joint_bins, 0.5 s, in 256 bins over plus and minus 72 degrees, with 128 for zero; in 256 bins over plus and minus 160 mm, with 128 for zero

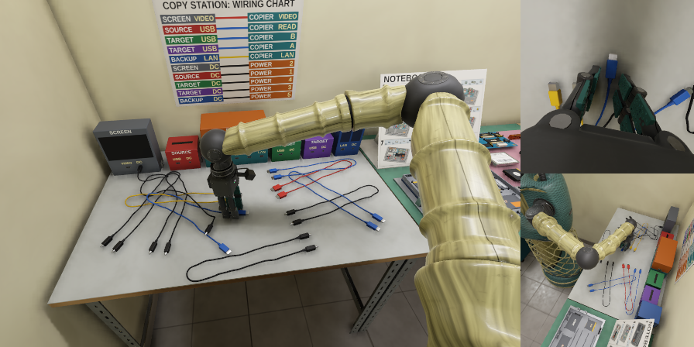R joints 104 38 67 112 -84 -79 -169, 666 -113 821, -5 -9 -99, -86 50 0, 33. Torso joints 554. Base. Head -18 40. Camera 130 -28 1413, 73 -24 -64, -31 -95 0

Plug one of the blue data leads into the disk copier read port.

128 128 128 128 128 128 128 27 128 128 128 128 128 128
